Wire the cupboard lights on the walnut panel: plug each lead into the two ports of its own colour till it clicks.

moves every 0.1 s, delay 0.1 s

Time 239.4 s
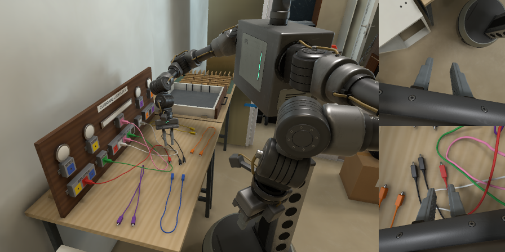C529 R474675506509591459402501479022e490596590 L532623348488597523588500547032e600552322

R499500494500499501500 L505500498500499500500
R500500496500499501500 L505500499500499500500
R500500497500499500500 L504500499
R500500498 L503500499
hold
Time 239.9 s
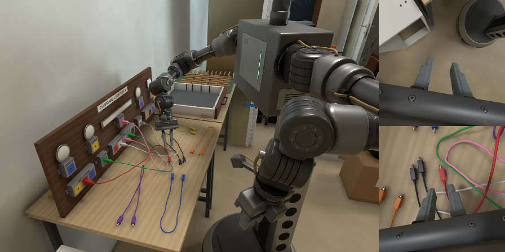C529 R474675504509591459402500478022e489596588 L533623347488597523588500548032e601552322

hold
hold
R501505497500499500505
R501511493
R502518489500499500500
R502521487500499500500
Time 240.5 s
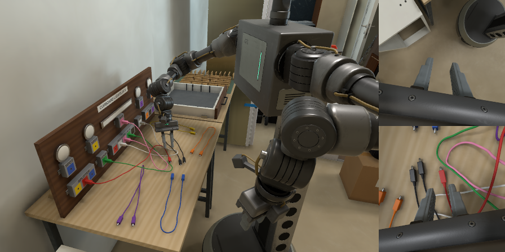C529 R474677503510591459403500477027e489597586 L534623347488597523588500548032e602552322

R503522488
R503520491
R502517493
R502514494
R501508496
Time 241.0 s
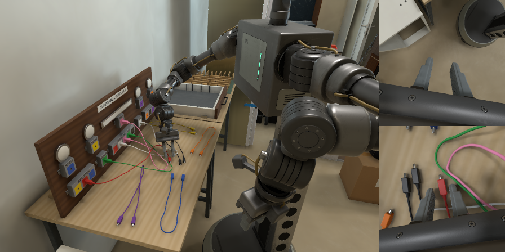C529 R475687497511591459403501476027e489604579 L534623347488597523588500548032e602552322

hold
hold
R500500501500500500473
hold
R500500500
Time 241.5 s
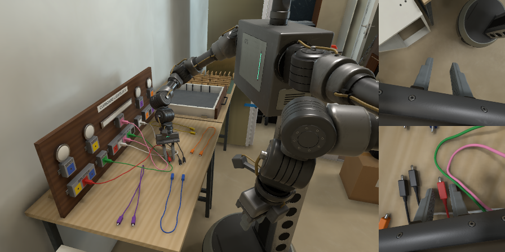C529 R475689496510591459403500476023e490605578 L534623347488597523588500548032e602552322

hold
hold
hold
R499492501500501500500
R498483503500504500500
R495472504500508500500
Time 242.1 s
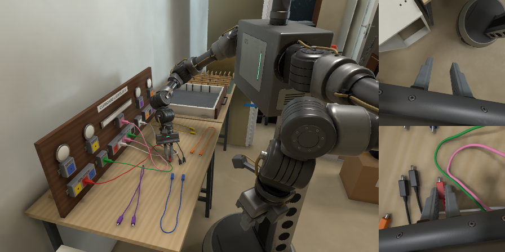C529 R475688496510591459403500476012e490605578 L534623347488597523588500548032e602552322

R493465504500511500500
R489463500500516500500
R486466495500522500500
R482473487500528500500
R480480483500531500500e492496488
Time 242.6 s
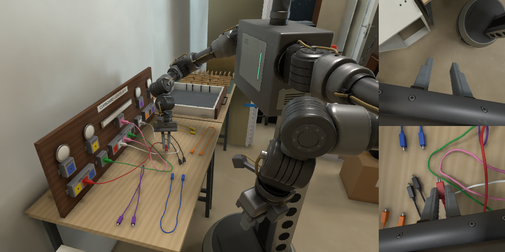C529 R471672497500591458400500501012e489599584 L534623347488597523588500548032e602552322

R479483480500533500500
R478483479500533500500
R478484480500533500500
R478485481500533501500
R474490483500533501500
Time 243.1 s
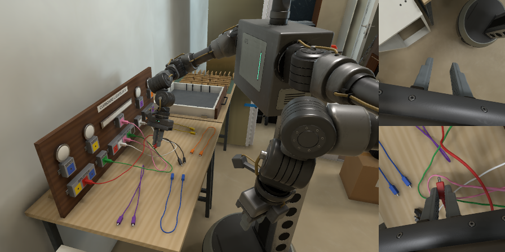C529 R460663488478591465416500554012e483597573 L534623347488597523588500548032e602552322

R470496487499533501500e487491465
R467503495499532501500e488488471
R466507501499532501500e492493473
R470509505500533501500
R474509507500535501500
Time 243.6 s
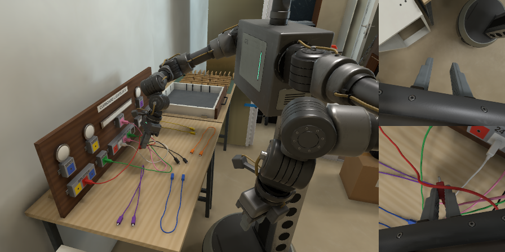C529 R444661483460590482459500591012e477594557 L534624347488597523588500548032e601552322

R476508507500535501500
R476508506500534500500
R472510507500528500500
R469512508500522500500
R472512508500512500500
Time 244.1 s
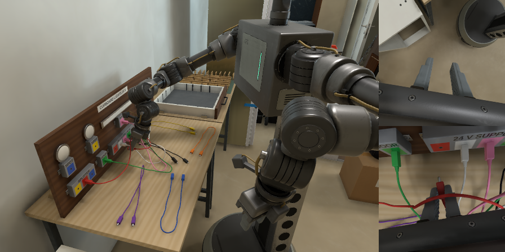C529 R431666487457590507516500599012e476595540 L534623347488597523588500548032e602552322

R480509506500505500500
R489505504
hold
hold
hold
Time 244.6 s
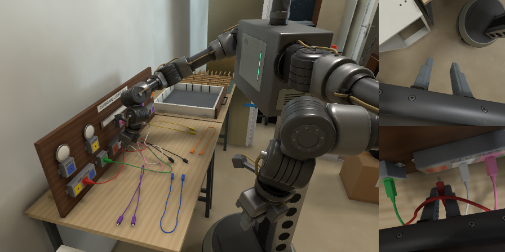C529 R422670489458590512528500596012e476594536 L534623347488597523588500548032e602552322

hold
hold
hold
R501500501
hold
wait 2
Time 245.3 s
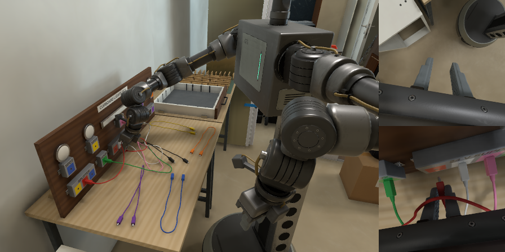C529 R422670490458590512528500596012e476594537 L534623347488597523588500548032e602552322

R497500500
R494500501500500501500
R490500502
R489500503
R488500503
R488500503
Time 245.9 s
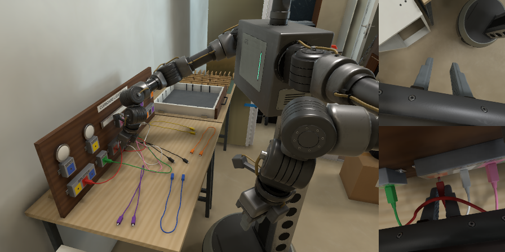C529 R419670490457590512528500596012e476593536 L534623347488597523588500548032e602552322

R485500504
R483501505
R486501504
hold
hold
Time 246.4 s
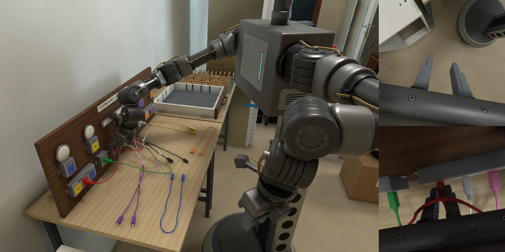C529 R416670491459591512527500596012e475592535 L535623347488597523588500548032e602552322

hold
R492501502
R496501501
R499501501
R501501500
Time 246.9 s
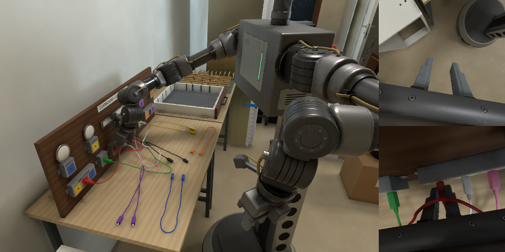C529 R416670491459590512527500596012e475592535 L534623347488597523588500548032e602552322

R501501500
hold
hold
hold
R501501500500500499520
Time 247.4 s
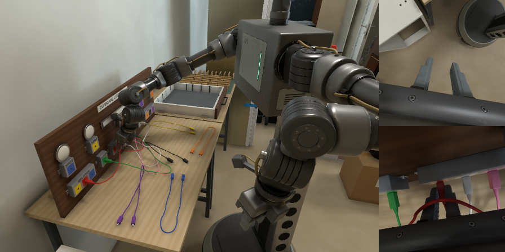C529 R416670491457589512527500596012e476593536 L534623347488597523588500548032e601552322

hold
hold
hold
hold
hold
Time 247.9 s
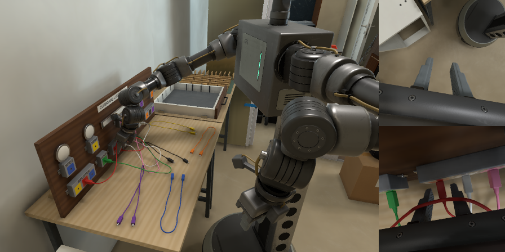C529 R417670491458590512527500596031e476593536 L534623347488597523588500548032e602552322

R501498500
R506494499
R513487497
R525478494500497499500
R533471491499494499500e495490507
R536469490499485499500e489475513
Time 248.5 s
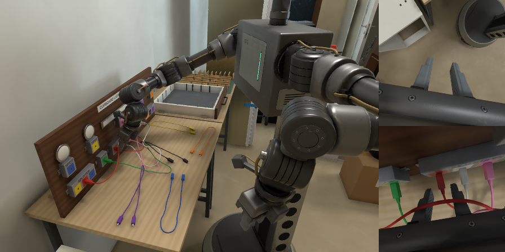C529 R422665489458590511526500597031e476593537 L534623347488597523588500548032e602552322

R535471491500477499500e486467519
R534476493501471499500e487466524
R532480493501468499500e489465525
R530483494501466499500e491464526
R530484497501465498500e495472528
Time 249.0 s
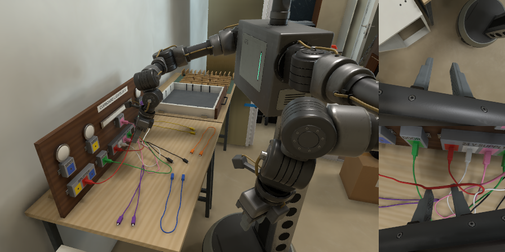C529 R439651484457590494487500599032e470579548 L534623347488597523588500548032e602552322

R530487505500466498500e500483537
R530489513500466499500
R529492522500467499500
R528495527500467499500e514505555
R528496530499468499500
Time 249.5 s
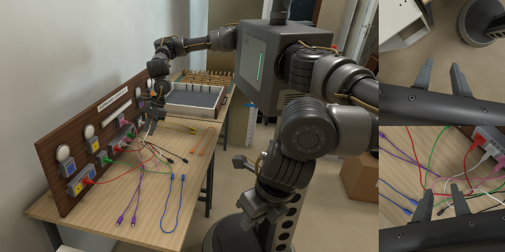C529 R454645487468591472433500574032e471570567 L534623347488597523588500548032e602552322

R528497531499468500500
R528496530500468500500
R527496529500468500500
R527495529500468499500
R527496530500468499500
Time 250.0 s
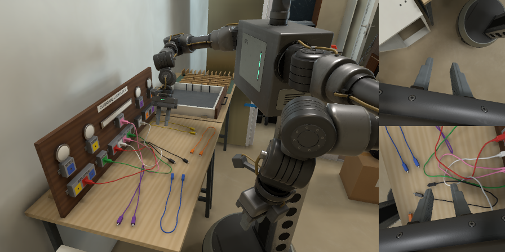C529 R468643502488591459404500527032e481571591 L534623347488597523588500548032e602552322

R526499530500469500500
R524502531500471500500
R521508532500474500500
R517514532500478499497e514498518
R514519531500481499500
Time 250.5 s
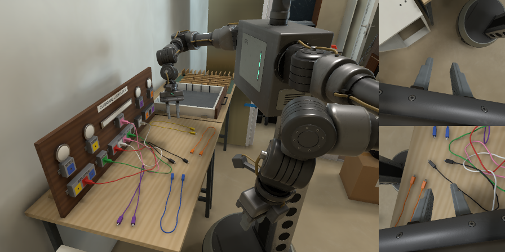C529 R482643518510590459403500475032e490568604 L534623347488597523588500548032e602552322

R512521531500483500500
R511522531500484500500
R510521531500484500500
R511522531500484500500
R511522530500485500497
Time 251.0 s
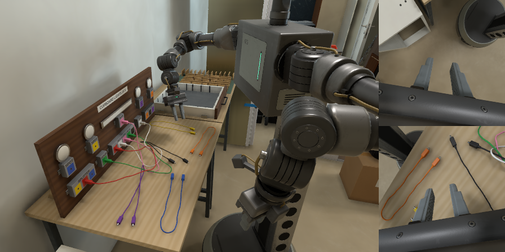C529 R488653533523590464415500447029e497570611 L534623347488597523588500548032e602552322

R510521530500485500500
R510521530500484500497
R510521530500484500500
R511522530501485500500
R511521530500485500500
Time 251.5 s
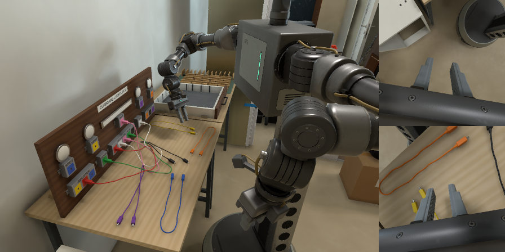C529 R494665549533590471434500425025e501573614 L534623347488597523588500548032e602552322

R510520529500485500500e502502501
R508516523500488500497
R505511516500492500497
R503506508500496500500
hold
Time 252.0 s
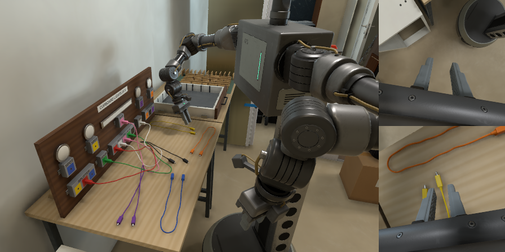C529 R499674562538590479452500412022e502574615 L534623347488597523588500548032e602552322

hold
hold
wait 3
R500499499
hold
hold
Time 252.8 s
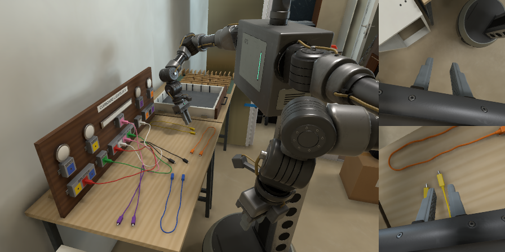C529 R499674562539590479453500412022e502574615 L534623347488597523588500548032e602552322

hold
R502506500501499501510
R504513500501498501500
R506519499501497501500
R507523498500497501500
R508524498
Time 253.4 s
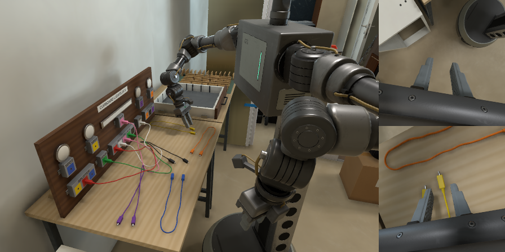C529 R501680562538591482455501410032e502577613 L534623347488597523588500548032e602552322

R508521497500499501500
R507517497
R506514498
hold
hold
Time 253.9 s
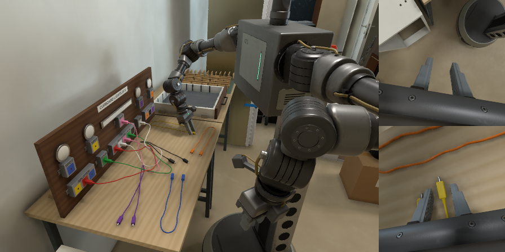C529 R504689560538591482457500410032e502583611 L534623347488597523588500548032e602552322

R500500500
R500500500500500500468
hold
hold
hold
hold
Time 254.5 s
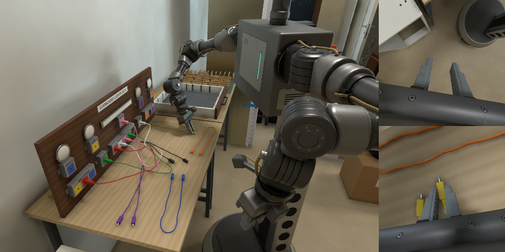C529 R504689560538591482457500410012e502584611 L534623347488597523588500548032e602552322

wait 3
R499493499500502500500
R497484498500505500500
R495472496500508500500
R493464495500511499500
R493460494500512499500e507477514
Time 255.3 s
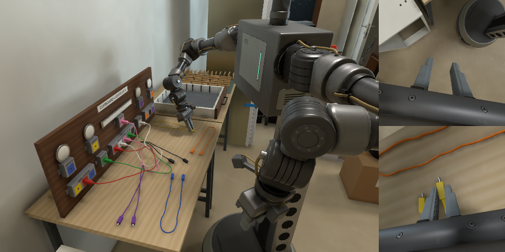C529 R503683559536591480451500413012e503580613 L534623347488597523588500548032e602552322

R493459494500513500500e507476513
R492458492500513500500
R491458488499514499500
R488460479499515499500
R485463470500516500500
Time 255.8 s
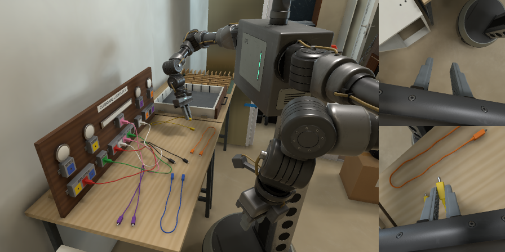C529 R499662555531591472432500427012e507569620 L534623347488597523588500548032e601551322

R482467459500517500500
R480470451500518500500
R480473448500518499500
R479473447499518500500e471494473
R479474447499518500500e470491470
